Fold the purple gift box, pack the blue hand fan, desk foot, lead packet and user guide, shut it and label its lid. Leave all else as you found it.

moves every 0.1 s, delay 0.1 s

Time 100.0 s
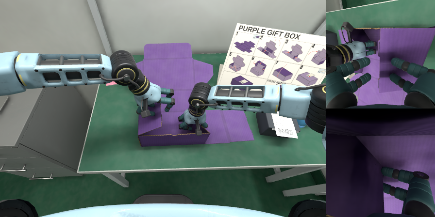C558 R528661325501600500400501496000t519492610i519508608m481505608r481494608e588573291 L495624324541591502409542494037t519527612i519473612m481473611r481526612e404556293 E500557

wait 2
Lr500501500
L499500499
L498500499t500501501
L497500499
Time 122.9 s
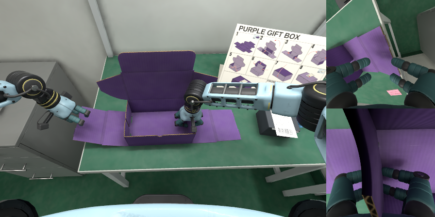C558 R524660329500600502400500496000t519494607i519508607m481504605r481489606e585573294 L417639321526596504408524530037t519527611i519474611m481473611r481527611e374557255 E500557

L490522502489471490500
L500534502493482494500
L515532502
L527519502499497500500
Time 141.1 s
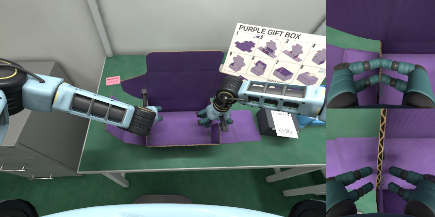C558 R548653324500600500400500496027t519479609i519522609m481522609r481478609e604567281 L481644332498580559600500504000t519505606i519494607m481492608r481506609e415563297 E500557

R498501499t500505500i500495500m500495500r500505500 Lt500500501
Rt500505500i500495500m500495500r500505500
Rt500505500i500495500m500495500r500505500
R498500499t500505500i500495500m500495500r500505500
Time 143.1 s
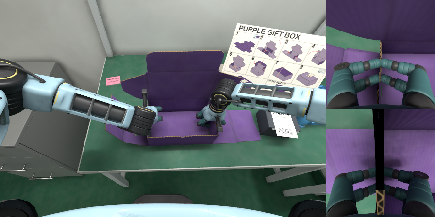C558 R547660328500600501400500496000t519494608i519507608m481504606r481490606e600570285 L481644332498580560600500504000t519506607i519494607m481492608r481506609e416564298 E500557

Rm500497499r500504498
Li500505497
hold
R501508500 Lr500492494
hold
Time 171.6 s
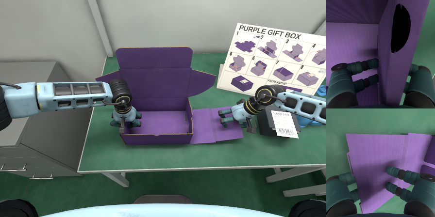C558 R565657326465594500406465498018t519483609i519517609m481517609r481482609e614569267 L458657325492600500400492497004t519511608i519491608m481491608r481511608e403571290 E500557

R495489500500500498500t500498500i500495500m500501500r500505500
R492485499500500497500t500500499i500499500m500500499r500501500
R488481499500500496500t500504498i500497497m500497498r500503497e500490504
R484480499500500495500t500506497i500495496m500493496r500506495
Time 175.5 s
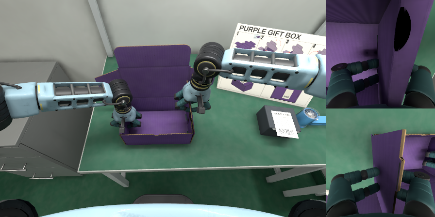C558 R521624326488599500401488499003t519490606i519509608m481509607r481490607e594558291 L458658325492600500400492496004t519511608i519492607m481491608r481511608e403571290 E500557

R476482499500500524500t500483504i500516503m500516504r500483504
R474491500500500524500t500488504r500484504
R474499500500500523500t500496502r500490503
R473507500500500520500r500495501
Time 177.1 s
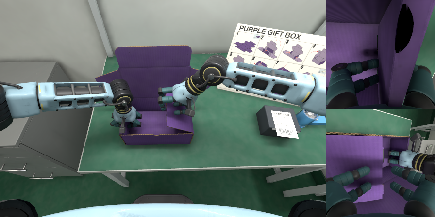C558 R502623325447585500415447499038t519473611i519527611m481527611r481474611e597568287 L458658325491600500400491497004t519511608i519492607m481491607r481511607e404571290 E500557

R558480500e530481477
R559486500
R556491500
R552497499
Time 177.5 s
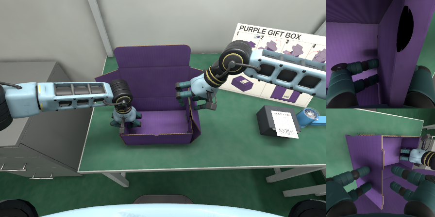C558 R520617326457590500410457499038t519473612i519527611m481527611r481474611e606561281 L458658325492600500400492496004t519511608i519492607m481491607r481511607e403571290 E500557

R551498499
R556501500
R562503500499500500500
R567507500500500501500
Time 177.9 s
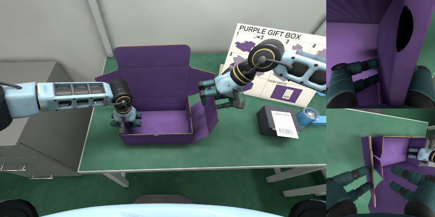C558 R538616326457590500410457499038t519473612i519527611m481527611r481474611e614559271 L458658325492600500400492496004t519511608i519492607m481491607r481511607e403571290 E500557

R568511500
R565519500500500502500
R561528500
R549542500499500502500
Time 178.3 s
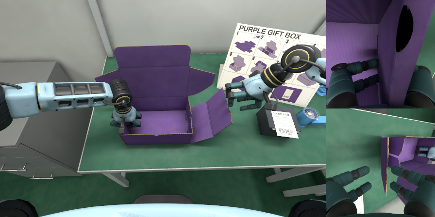C558 R560619326455589500411455499038t519473612i519527611m481527611r481474611e620559259 L458658325492600500400492496004t519511608i519492607m481491607r481511607e403571290 E500557

R535553499
R515562499500501501500
R498564500e492516514
R481557499
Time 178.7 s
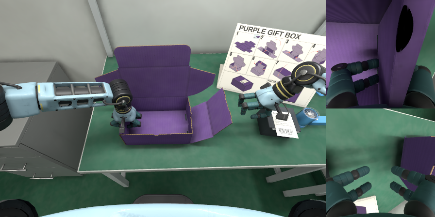C558 R574635326453588499412453499038t519473612i519527611m481527611r481474611e620562257 L458658325492600500400492496004t519511608i519492607m481491607r481511607e403571290 E500557

R472545500
R475527499
R485513499
hold
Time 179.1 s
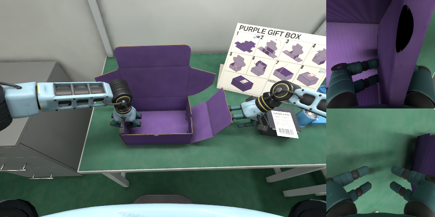C558 R568652326453588499412453500038t519473612i519527611m481527611r481474611e617567263 L458658325492600500400492496004t519511608i519492607m481491607r481511607e403571290 E500557

hold
hold
R493490501 L500505499500500501500t500493496i500508495m500509495
R486480501500499500500 L500505499500500502500
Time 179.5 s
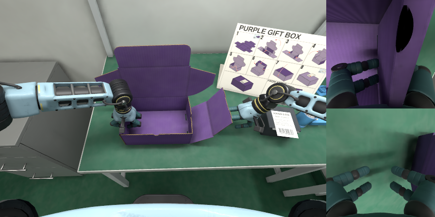C558 R566653326453588500412453500038t519473612i519527611m481527611r481474611e617568263 L458658325492600500400492496004t519511608i519492607m481491607r481511607e403571290 E500557

R476471501
R469470500 L500505499
R458470500
R450472499
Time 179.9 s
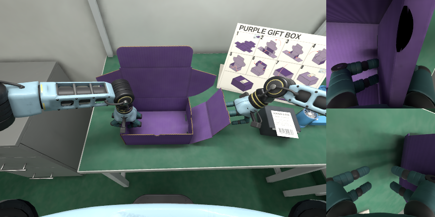C558 R559644326453588500412453499038t519473612i519527611m481527611r481474611e617566264 L458658325489599500401489496004t519511608i519491607m481491608r481511607e404571291 E500557

R447475499
R448480499
R451486499500500499500
R454491499
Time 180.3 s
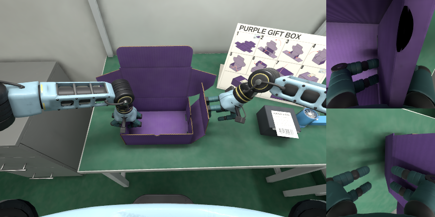C558 R544637326453588499412453499038t519473612i519527611m481527611r481474611e614565269 L459658325489599500401489496004t519511608i519491607m481491608r481511607e405571291 E500557

R457495499500500498500
R460499499500500498500e481501524
R465506499500500498500
R471512500500500498500
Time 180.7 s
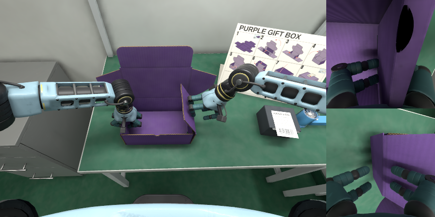C558 R528635326455590499410455499038t519473612i519527611m481527611r481474611e609566277 L459658325489599500401489496004t519511608i519492607m481491608r481511607e404571291 E500557

R479517499500500494500i500501500
R485519499500500487500
R491521499500500476500m500502501
R494523499501500468500i500502501
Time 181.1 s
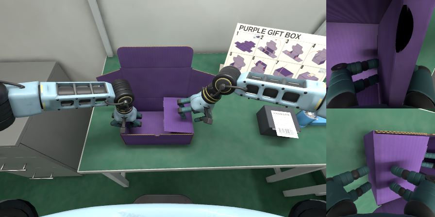C558 R521640326463593499407463499038t519473612i519526611m481525610r481474611e602567283 L458658325489599500401489496004t519511608i519491607m481491608r481511607e404571291 E500557

R498530500501500468500m500503502
R499536501501500474500i500501500
R501531501501500484500i500499500m500503502
R501518500i500499500
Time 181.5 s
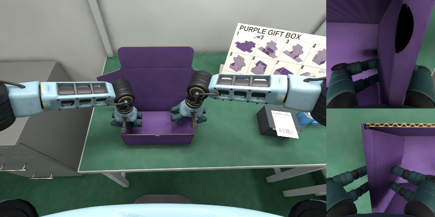C558 R521650326495600499400495499038t519473612i519527611m481527611r481474611e589568293 L459657325489599500401489496004t519511608i519491607m481491608r481511607e405571291 E500557

R501506500501500497500i500500501
Ri500501500m500501500
R500501499i500501500
hold
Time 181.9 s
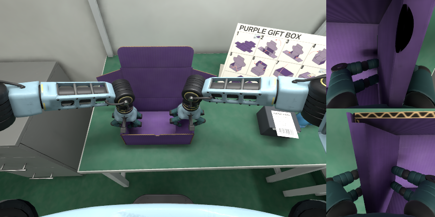C558 R521653326500600500400500499038t519473612i519527611m481528612r481474611e585570294 L459657325489599500401489496004t519511608i519491607m481491608r481511607e405571291 E500557

R501501499500500501500t500503497r500503498 L499503499t500496498i500504498m500504498r500494495
R502501500500500502500i500500501 L499500499t500501500i500501500m500501500r500501500
R503502501500500504500t500503498i500500501m500500501r500504499 L500497499t500502500i500498500m500498500r500502500
R504502501500500505500t500504499i500500501m500500501r500505499 L500494499t500504500i500496500m500496500r500504500
R504502500500500505500t500505500i500499500m500499500r500505500 L500491499500500496500t500510500i500488500m500488500r500510500
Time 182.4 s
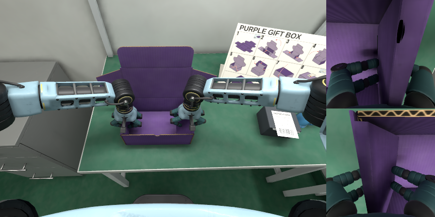C558 R521653325498600500400498499036t519475609i519527612m481528612r481476609e586570293 L459657325489599500401489497007t519513609i519490608m481490608r481513608e405570290 E500557

R504501500500500505500t500505500i500499500m500500499r500505500 L500491499500501491500t500515502i500482502m500481502r500515503
R504502500500500505500t500505500i500500499m500500499r500505500 L501493499500502489500t500511503i500486503m500487503r500511503
R504502500500500505500t500505500r500499500 L500496499t500505502i500492502
R504502500500500505500t500501499i500496499m500496499r500502499
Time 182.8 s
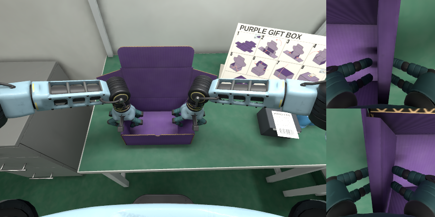C558 R523654326492600500400492499031t519481609i519528612m481528612r481481609e589570291 L459655325496600500400496497035t519526611i519476610m481475610r481525610e401569288 E500557

R503502500t500504497i500488495m500488495r500509495
R503503500t500507494i500481490m500481490r500515490
Rt500509493i500482489m500482489r500515489
Rt500507496i500487493m500487493r500512492
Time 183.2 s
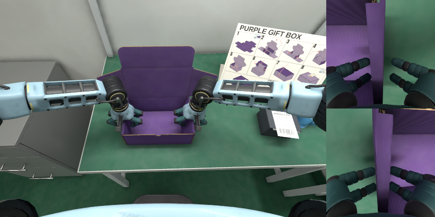C558 R524655326488599500401488499020t519485607i519521610m481521610r481486607e591571290 L459654325500600500400500498037t519527611i519474611m481473611r481527611e400569287 E500557

Rt500506496i500489494m500489494
Ri500490495m500490495r500510493
R500500499
Ri500492496
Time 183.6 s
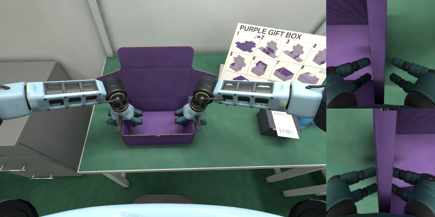C558 R524655326488599500401488499015t519487606i519518608m481519609r481488606e591571290 L459654325500600500400500498037t519527611i519474611m481473611r481527611e400569287 E500557

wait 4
R501501498m500492496
hold
Rr500510492
hold
hold
Rt500507495i500488493m500487493r500513489
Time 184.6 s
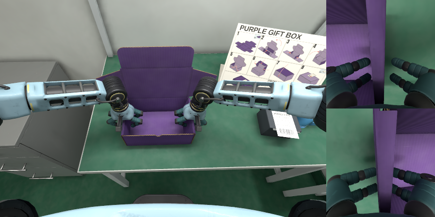C558 R524655326488599500401488499015t519487606i519518608m481518609r481488606e592571289 L459654325500600500400500498037t519527611i519474611m481473611r481527611e400569287 E500557

Rt500507494i500487492m500486492r500513488
Rr500513488
Rm500489493
Rt500510494i500489492m500490491r500515489
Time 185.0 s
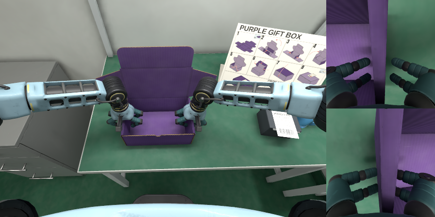C558 R524655326488599499401488499007t519490605i519513606m481513606r481491604e592571289 L459654325500600500400500498037t519527611i519474611m481473611r481527611e400569287 E500557

Rt500512493i500491493m500491492r500516490
hold
Rt500509494m500489492
Ri500488492m500488491
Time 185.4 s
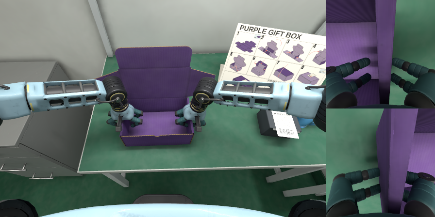C558 R524655326488599500401488499003t519494605i519513606m481514606r481495604e592571289 L459654325500600500400500498037t519527611i519474611m481473611r481527611e400569287 E500557

hold
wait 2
R500502499
R501505499
R501509499500499499500
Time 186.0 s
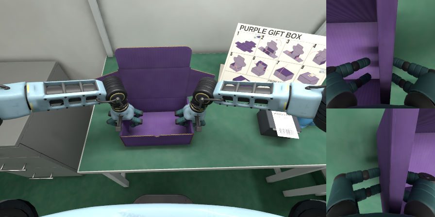C558 R524656326488599500401488499004t519494605i519514606m481515607r481495604e591571290 L459654325500600500400500498037t519527611i519474611m481473611r481527611e400569287 E500557

R501511499500500497500
R501513499500500493500
R501513499500500489500t500507495i500487489m500486488r500513491
R502513499500500486500
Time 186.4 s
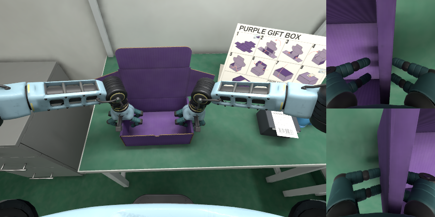C558 R524657327492600501400492498003t519495604i519514605m481515606r481496603e590572291 L459654325500600500400500498037t519527611i519474611m481473611r481527611e400570288 E500557

R502512499500500483500e473501513
R502512499499500482500e469500514
R502511499499500481500i500488493m500487492r500512492
R502511499499500483500
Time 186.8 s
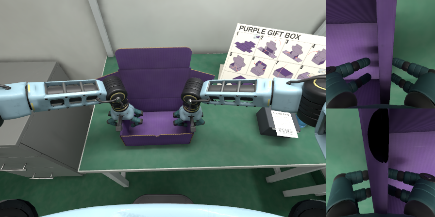C558 R525657327509600501400509498003t519494604i519513603m481514603r481496603e583571295 L459654326500600500400500498037t519527611i519474611m481473611r481527611e400570289 E500557

R502511499500500486500
R502511499500500490500
hold
hold
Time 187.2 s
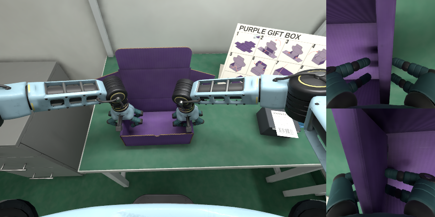C558 R526656327522598502402522499003t519494605i519513603m481514603r481495604e577570298 L459654326500600500400500498037t519527611i519474611m481473611r481527611e400570288 E500557

hold
R502507499499500498500t500507496i500491495m500491495r500511492
R501503499499500499500t500502499i500497499m500497499r500504498
R499500499499498505500t500499500i500501500m500501500r500499500
R496499499499497511500t500497500i500503500m500503500r500497500
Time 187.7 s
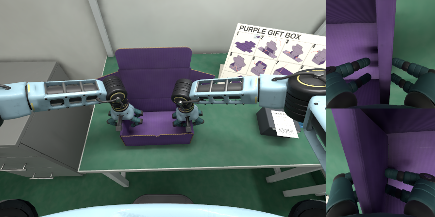C558 R526656327522597501403522498004t519493605i519513603m481514603r481494604e576570298 L459654325500600500400500498037t519527611i519474611m481473611r481527611e400570288 E500557

R495501499499497513500t500495500i500505501m500504501r500496500
R496504499500498511500t500482504i500516511m500516512r500481505
R497508499500500507500t500481505i500516512m500514511r500478506
R499511499t500487504i500508506m500508505
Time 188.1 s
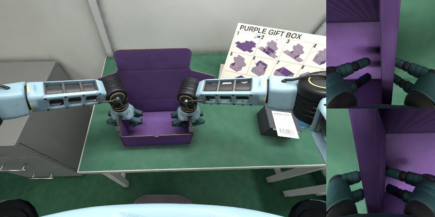C558 R524656326510599501401510495018t519486607i519519606m481520606r481487606e581570295 L459654325500600500400500498037t519527611i519474611m481473611r481527611e400569287 E500557

R501513498t500496502i500501500m500501499r500493502
R502514498r500499501
Rm500499499
R502511499
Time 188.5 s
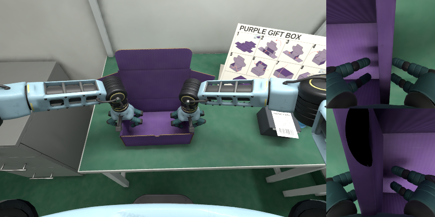C558 R523658327507600501400507496038t519473611i519527612m481527611r481473611e582571295 L459654325500600500400500498037t519527611i519474611m481473611r481527611e400570288 E500557

R503506499
R502499499
R501494499499500504500
R499490499500500507500
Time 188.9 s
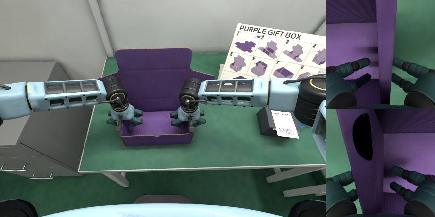C558 R523657326507600500400507496037t519473611i519527611m481527611r481473611e582571295 L459654325500600500400500498037t519527611i519474611m481473611r481527611e400570288 E500557

R499490498500500507500
L501499498501500500500
hold
hold
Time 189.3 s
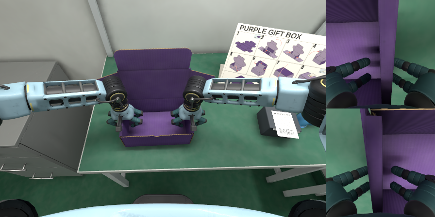C558 R523654326500600500400500496037t519473611i519527611m481527611r481473611e585570293 L459654325500600500400500498037t519527611i519474611m481473611r481527611e400569287 E500557

hold
hold
R501475500500499500500t500488511i500514513m500513513r500487513 L498478495500498500500
R503450500t500481520i500520520m500519520r500481520 L495455492500496500500e486478495
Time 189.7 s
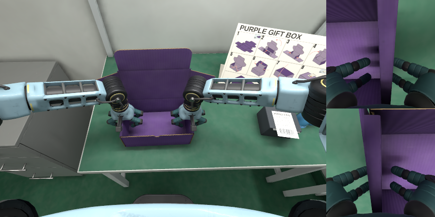C558 R523654326500600500400500496038t519473612i519527612m481527612r481473612e586570293 L459654325500600500400500498037t519527611i519474611m481473611r481527611e400569287 E500557

R511431501501499501500t500485517i500517517m500517517 L490439491
R522432500501500501500 L482439491
R541445501502501501500t500498502 L466454490
R558460502503501501500 L450470489
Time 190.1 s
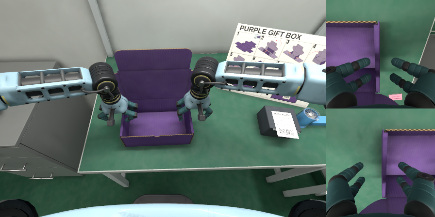C558 R527634326499600502400499495074t519455631i519546631m481546630r481454631e592562292 L455636322500600501400500495037t519527611i519474611m481473611r481527611e394562284 E500557

R570474503504501501500e548484460 L438483487
R576484502504501501500t500499500e546489454 L434487485
R578492502504502501500e541492452 L434488485
R579497502504502501500 L436489485
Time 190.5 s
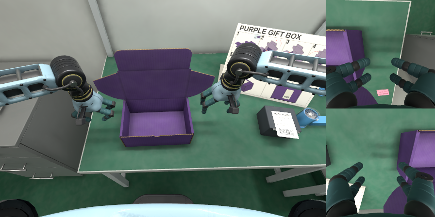C558 R549625328497600506400497496076t519454631i519546631m481546631r481454631e608556279 L436630318500600501400501495037t519527611i519474611m481473611r481527611e381558270 E500557

R579502503505502500500 L443491487
R579504503505501500500 L453492489
R578507503505501499500 L469495493
R578508502505501499500
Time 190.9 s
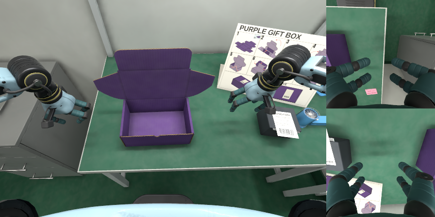C558 R572625330496599511400496497076t519454631i519546631m481546631r481454631e619555263 L419626315501600500400501495037t519527611i519474611m481473611r481527611e374555255 E500557

R578508502505502499500
R578509502506501499500
R578509503506501499500
R577509503506501498500
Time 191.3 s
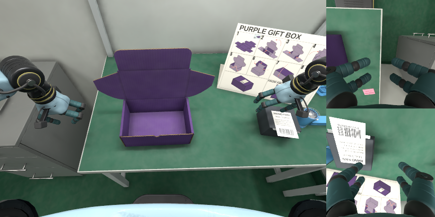C558 R601628331496598518400496498076t519454631i519546631m481546631r481454631e623555251 L415626314500600500400500495037t519527611i519474611m481473611r481527611e372555252 E500557

R577508503506501498500
R577508503506501498500
R576508503507501498500
R574508502507501498500
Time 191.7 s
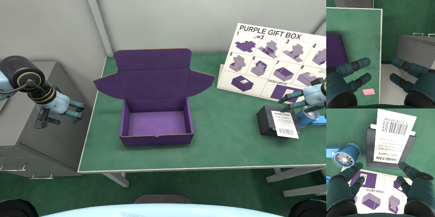C558 R624631333497597523400497499076t519454631i519546631m481546631r481454631e624555246 L415626314500600500400500495037t519527611i519474611m481473611r481527611e372555252 E500557

R566507502506501498500
R554506502505501498500
R534503502
R516501501
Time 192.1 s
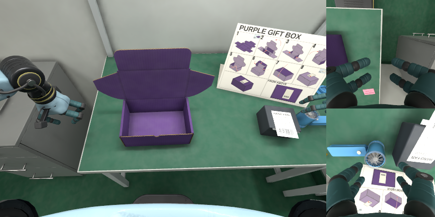C558 R649634334499595530400499499076t519454631i519546631m481546631r481454631e623557248 L415626314500600500400500495037t519527611i519474611m481473611r481527611e372555252 E500557

hold
hold
hold
hold
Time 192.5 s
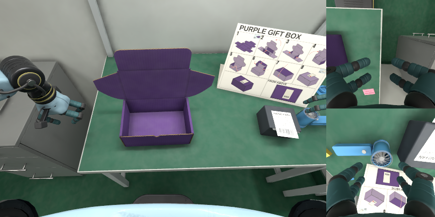C558 R652634334499595531400499500076t519454631i519546631m481546631r481454631e623557250 L415626314500600500400500495037t519527611i519474611m481473611r481527611e372555252 E500557

hold
R498499499 L499500499
hold
R498499499
hold
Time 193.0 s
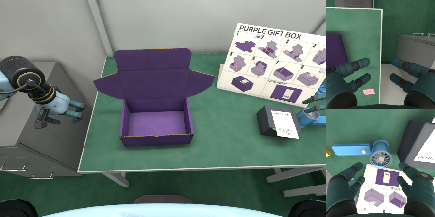C558 R651634334500595531400500500076t519454631i519546631m481546631r481454631e623557250 L415626314500600500400500495037t519527611i519474611m481473611r481527611e372555252 E500557

hold
R499514497
R498528495
R498537494
R498534496
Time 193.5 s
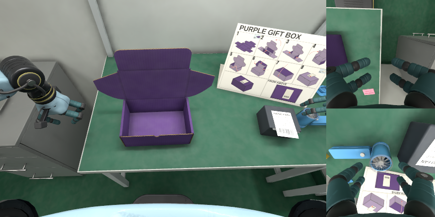C558 R651638333500595531400500500076t519454631i519546631m481546631r481454631e623558250 L415626314500600500400500495037t519527611i519474611m481473611r481527611e372555252 E500557

R499528498
R499522499
R499514499
hold
